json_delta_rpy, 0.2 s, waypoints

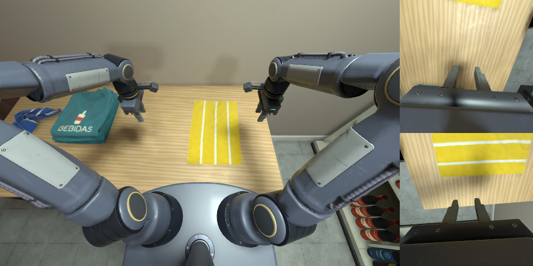R 431 -245 1052, 0 1 -100, 100 0 0, 35. L 433 236 1051, 0 0 -100, -100 0 0, 35. Base. Head 0 60. Camera 39 -1 1591, 49 0 -87, 0 -100 0

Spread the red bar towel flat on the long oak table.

{"right": {"position": {"x": 0.1, "y": -0.4, "z": -0.2}, "rotation": {"roll": -0.1, "pitch": 0.0, "yaw": 0.0}}, "left": {"position": {"x": 0.2, "y": -0.4, "z": 0.0}}, "base": {"forward": -1.4, "left": 10.3, "turn_left": 0.0}, "head": {"pan": 0.1, "tilt": 0.0}}
